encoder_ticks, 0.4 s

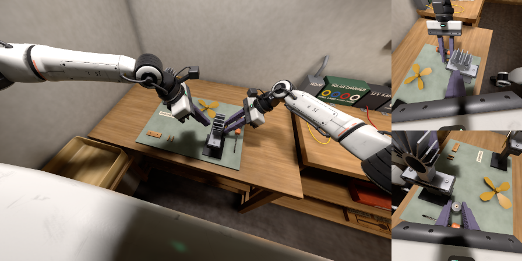R joints 68 19 -77 56 -75 69 -72, 554 -13 59, -10 58 -80, 99 17 0, 31. L joints 95 49 -104 115 -91 45 -1, 470 68 165, 24 -52 -82, -91 -41 0, 0. Torso joints 393. Base. Head 15 53. Camera 141 19 554, 58 16 -80, 26 -97 0
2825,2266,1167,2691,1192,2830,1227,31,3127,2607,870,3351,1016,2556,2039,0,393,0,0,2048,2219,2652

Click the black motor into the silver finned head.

2832,2272,1170,2700,1196,2837,1238,0,3127,2607,870,3352,1015,2556,2040,0,393,0,0,2048,2220,2651
